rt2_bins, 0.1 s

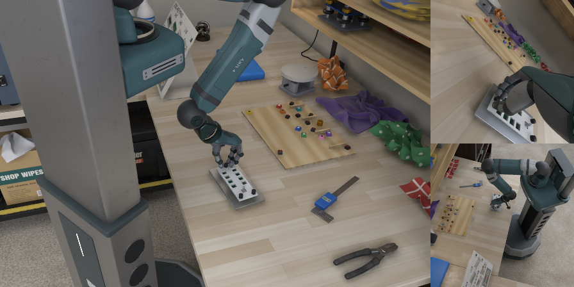R 292 -104 40, 0 0 -100, 89 -46 0, 12, tips 15 31 124, 24 58 125, 6 58 124. Base. Camera -430 -616 761, 64 49 -59, 62 -79 2

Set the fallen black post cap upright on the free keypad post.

0 128 128 128 128 128 128 183 128 130 128 127 126 128 128 127 128 128 128 128
